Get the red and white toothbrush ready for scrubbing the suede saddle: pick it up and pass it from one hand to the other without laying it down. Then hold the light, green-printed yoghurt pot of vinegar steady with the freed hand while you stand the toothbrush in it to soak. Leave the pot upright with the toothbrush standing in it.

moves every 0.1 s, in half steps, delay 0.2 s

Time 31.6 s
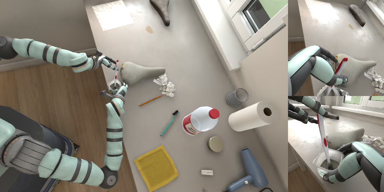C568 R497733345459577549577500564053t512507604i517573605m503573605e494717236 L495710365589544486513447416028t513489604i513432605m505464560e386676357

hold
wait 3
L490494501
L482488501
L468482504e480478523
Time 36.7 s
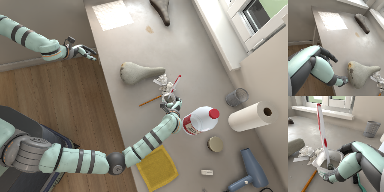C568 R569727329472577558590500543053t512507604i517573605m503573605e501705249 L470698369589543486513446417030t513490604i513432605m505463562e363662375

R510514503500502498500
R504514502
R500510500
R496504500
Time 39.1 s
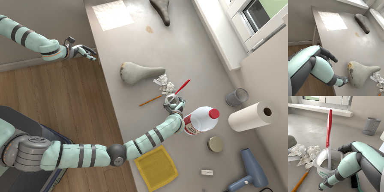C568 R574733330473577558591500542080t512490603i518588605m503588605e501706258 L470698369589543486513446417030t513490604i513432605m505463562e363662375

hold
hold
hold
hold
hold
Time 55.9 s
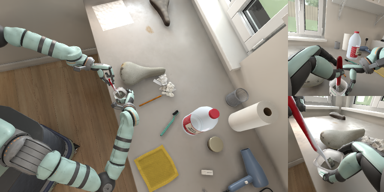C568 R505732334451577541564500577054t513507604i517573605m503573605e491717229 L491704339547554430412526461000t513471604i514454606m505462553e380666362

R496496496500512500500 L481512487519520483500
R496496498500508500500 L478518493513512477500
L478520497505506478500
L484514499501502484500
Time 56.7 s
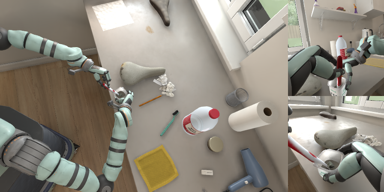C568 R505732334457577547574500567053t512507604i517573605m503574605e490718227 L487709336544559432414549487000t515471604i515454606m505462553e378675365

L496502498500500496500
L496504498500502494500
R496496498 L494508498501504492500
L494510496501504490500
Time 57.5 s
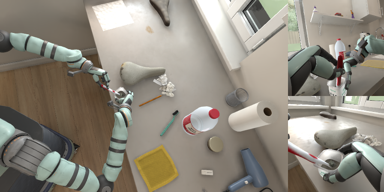C568 R505732334457577548574500567054t512507604i517573605m503574605e490718227 L486711336546556431418556490000t516471604i515454606m505462553e377681366

hold
hold
L500502498496496500500
L498500498494494500500
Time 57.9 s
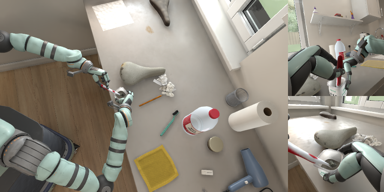C568 R505732334457577548574500567054t512507604i517574605m503574605e489718227 L486711336547555431418557490000t515471604i515454606m505462553e377681366

L498500500494494500500
hold
hold
hold
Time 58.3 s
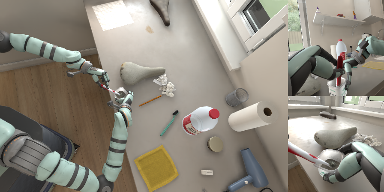C568 R505732334457577548574500567054t512507604i517574605m503574605e489718227 L486711336549553431419556486000t515471604i515454606m505462553e376683367

Lt501492498i501509497
Lt500499500i500501500
Lt500501500i500499500
Lt500501500i500499500
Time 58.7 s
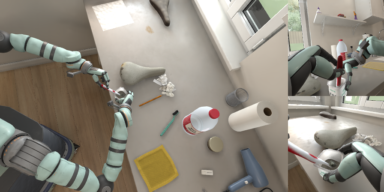C568 R505732334457577548574500567054t512507604i517574605m503574605e490718227 L486711336549553431419556485000t515471604i515454606m505462553e376683367

Lt500502499i500498499
Lt500503500i500498500
Lt499509500i499489499m500501503
Lt498513500i498485499m500500505
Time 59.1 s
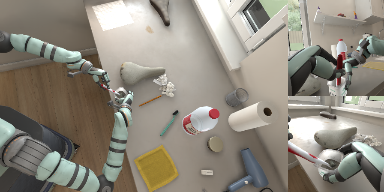C568 R505732334457577548574500567053t512507604i517573605m503574605e490718227 L486711336549553431419556485004t515473604i515452606m505462553e376683367

Lt498509500i498488499m500500505
Lt499503500i499494500m500500505
Lm500501504
Lm500501503
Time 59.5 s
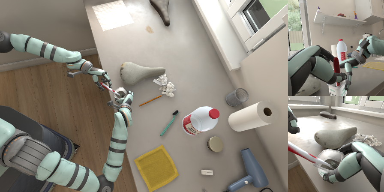C568 R505732334457577547574500567053t513507604i517573605m503574605e490718227 L486711336549553431419556485021t513484604i513439605m505463557e376683367

Lm500500502
hold
hold
L494500504496508498500t500499500i500501500
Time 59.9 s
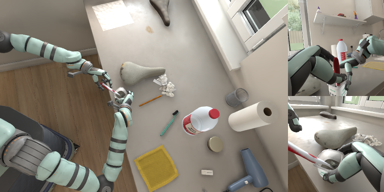C568 R505732334457577547574500567053t513507604i517573605m503574605e490718227 L486711336549553431419556485021t513484604i513437605m505464562e376683367

L493502511492516497500
Rt500504500i501495500m500499499 L493500509494514496500
L492500505496508496500
hold
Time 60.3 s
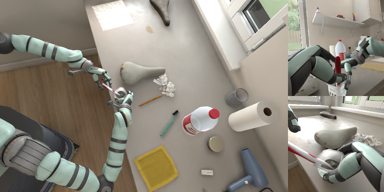C568 R505732334457577547574500567053t513507604i517573605m503574605e490718227 L485712337545550426418557488020t513483604i513438605m505463562e377684366

hold
hold
Lt500497500i500503500
Lt500498500i500502500
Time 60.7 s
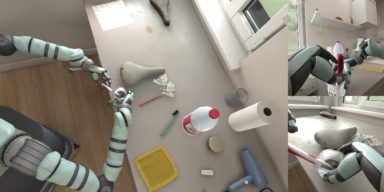C568 R505732334457577547574500567053t512507604i518573605m503573605e490718227 L485712338544548424419558490020t513483604i513438605m505463562e378685365

L498496496t500493499i501507499m500500499
Lt499500500i500501500m500500501
Lt500496499i500504499m500501500
Lt499500500i499499500m500500501
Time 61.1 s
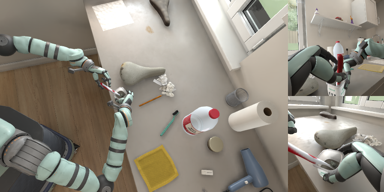C568 R505732334457577547574500567053t512507604i518573605m503573605e490718227 L485712338544548424419558490015t513480604i513441605m505463562e378685365

Lt500498500i500502500m499500500
Lt500494499i500506499m500500498
Lt500500501i500500501m499500500
Lt500497501i500503501m500500501
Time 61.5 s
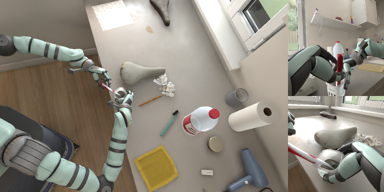C568 R505732334457577547574500567053t512507604i518573605m503573605e490718227 L485712338544548424419558490012t513478604i513443605m505464562e378685365

Lt500498501i500502501
Lt500495500i500506500
Lt500494500i501507500
Lt500495500i501506500
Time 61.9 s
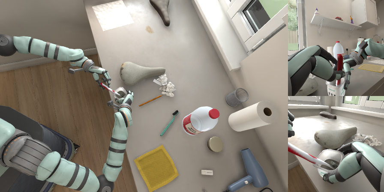C568 R505732334457577547574500567053t512507604i518573605m503573605e490718227 L485712338544548424419558490007t513475605i513446606m505464562e378685365

Lt500495500i501507500
Lt500496498i500506498m500500499
Lt500491497i501510496m500500498
L496496498t501487494i502513494m500500497
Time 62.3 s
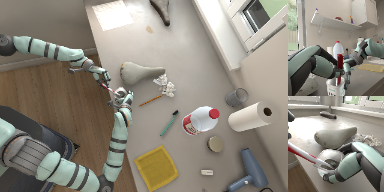C568 R505732334457577547574500567053t512507604i518573605m503573605e490718227 L485712338544548424419558490001t513471605i514451607m505464563e378685365

Li502512495m500500497
Lt501486495i502513495m500500497
Lm500500497
Lt502487496
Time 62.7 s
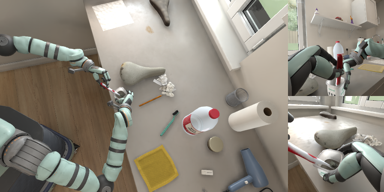C568 R505732334457577547574500567053t512507604i518573605m503573605e490718227 L485712338544548424419558490000t513471604i513453605m505463560e378685365

Lm500500497
hold
L496494498
Rt502505500i499495500 L496492496502500500500m500500498
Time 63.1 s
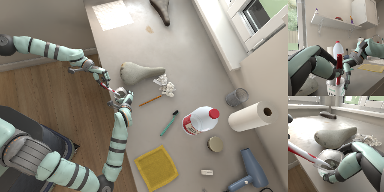C568 R505732334457577547574500567053t512507604i518573605m503573605e490718227 L485712338544548424419558490000t512470604i513453606m505463557e378685365

L495492492506496500500
L495494488508490499500
L495494488508492499500m500499498
L495496492506496500500
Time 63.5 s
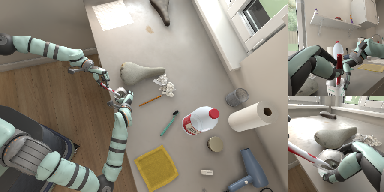C568 R505732334457577547574500567053t513507605i517573605m503573605e490718227 L485711337544550425419558490000t513470604i513453606m505463554e378684365

L496496496
hold
Rt499505500i500495500
hold
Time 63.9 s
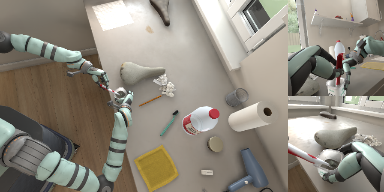C568 R505732334457577547574500567053t513507605i517573605m503573605e490718227 L485711336548553429420558489000t513470604i513453606m505462553e376683367

L496496498500498500500t502488497i502512496
L496496500496494500500t502490498i502510497
L494496500494492500500t501492498i501509497
L494498500494492500500t501493498i501508497m500500501
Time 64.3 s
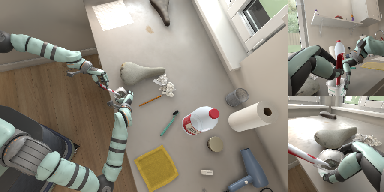C568 R505732334457577547574500567053t512507604i517573605m503573605e490718227 L485711336548553430420558489000t513470604i513453606m505462553e376683367

L496500500i501507498
L498500498498498498500t501494498m500501502
Li501506498
Lm500500502
